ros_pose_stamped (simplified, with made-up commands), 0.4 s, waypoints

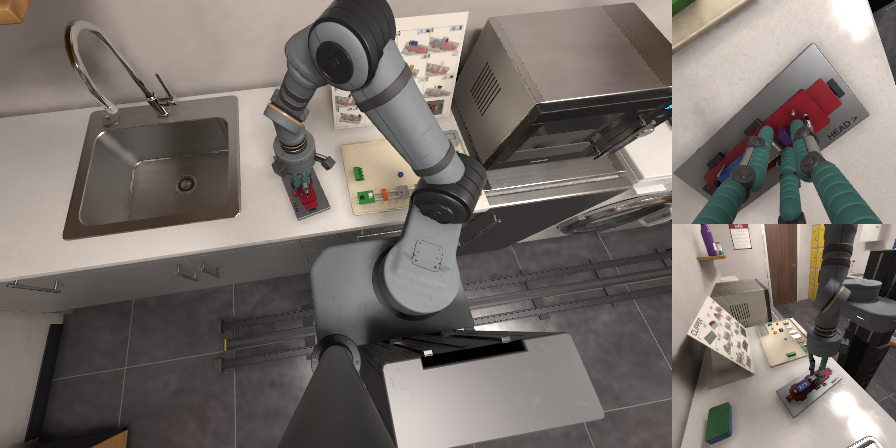R 416 199 47, 1 0 -100, -97 -25 -1, 23. Base. Camera -5 160 766, 36 -5 -93, -15 -99 0
pose: {position: {x: 0.4156, y: 0.1985, z: 0.0472}, orientation: {x: -0.789, y: 0.614, z: -0.003, w: 0.002}}
gripper: {position: 0.0235}
base: {forward: 0.0000, left: 0.0000, turn_left: 0.000}

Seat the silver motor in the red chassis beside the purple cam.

pose: {position: {x: 0.4152, y: 0.1982, z: 0.0458}, orientation: {x: -0.786, y: 0.618, z: -0.002, w: -0.001}}
gripper: {position: 0.0385}
base: {forward: -0.0001, left: -0.0008, turn_left: 0.000}
